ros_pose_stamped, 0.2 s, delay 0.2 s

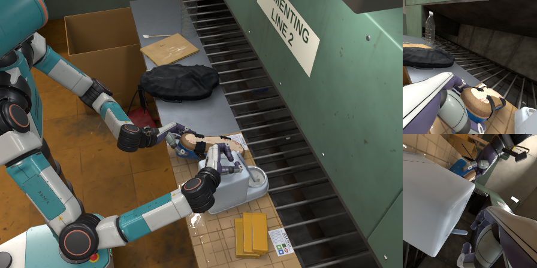R 631 -283 192, 94 21 -26, -22 98 0, 16, tips 17 23 104, 17 72 106, 6 36 87, -9 31 78, -18 32 70. L 525 -101 81, 72 -39 -57, -48 -88 0, 71, tips 15 -4 122, 22 -94 122, 4 -87 123, -12 -84 120, -28 -85 106. Camera 340 -956 1107, 17 64 -75, 97 -25 1
right_pose: {position: {x: 0.6313, y: -0.2825, z: 0.1925}, orientation: {x: -0.086, y: 0.788, z: 0.066, w: 0.607}}
right_gripper: {position: 0.0155}
right_thumb: {thumb_x: 0.0170, thumb_y: 0.0233, thumb_z: 0.1043}
right_index: {index_x: 0.0171, index_y: 0.0717, index_z: 0.1055}
right_middle: {middle_x: 0.0063, middle_y: 0.0361, middle_z: 0.0865}
right_ring: {ring_x: -0.0087, ring_y: 0.0313, ring_z: 0.0781}
right_little: {little_x: -0.0183, little_y: 0.0319, little_z: 0.0704}
left_pose: {position: {x: 0.5255, y: -0.1010, z: 0.0809}, orientation: {x: 0.860, y: -0.218, z: 0.447, w: 0.112}}
left_gripper: {position: 0.0711}
left_thumb: {thumb_x: 0.0151, thumb_y: -0.0044, thumb_z: 0.1225}
left_index: {index_x: 0.0216, index_y: -0.0943, index_z: 0.1218}
left_middle: {middle_x: 0.0039, middle_y: -0.0867, middle_z: 0.1232}
left_ring: {ring_x: -0.0124, ring_y: -0.0840, ring_z: 0.1196}
left_little: {little_x: -0.0279, little_y: -0.0847, little_z: 0.1056}

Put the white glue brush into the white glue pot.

right_pose: {position: {x: 0.5738, y: -0.2953, z: 0.2380}, orientation: {x: -0.087, y: 0.787, z: 0.067, w: 0.607}}
right_gripper: {position: 0.0199}
right_thumb: {thumb_x: 0.0161, thumb_y: 0.0207, thumb_z: 0.1051}
right_index: {index_x: 0.0163, index_y: 0.0751, index_z: 0.1054}
right_middle: {middle_x: 0.0064, middle_y: 0.0356, middle_z: 0.0864}
right_ring: {ring_x: -0.0090, ring_y: 0.0308, ring_z: 0.0771}
right_little: {little_x: -0.0179, little_y: 0.0325, little_z: 0.0706}
left_pose: {position: {x: 0.5257, y: -0.1013, z: 0.0809}, orientation: {x: 0.860, y: -0.218, z: 0.447, w: 0.113}}
left_gripper: {position: 0.0560}
left_thumb: {thumb_x: 0.0177, thumb_y: -0.0226, thumb_z: 0.1214}
left_index: {index_x: 0.0210, index_y: -0.0804, index_z: 0.1237}
left_middle: {middle_x: 0.0040, middle_y: -0.0838, middle_z: 0.1230}
left_ring: {ring_x: -0.0125, ring_y: -0.0835, ring_z: 0.1196}
left_little: {little_x: -0.0278, little_y: -0.0848, little_z: 0.1060}
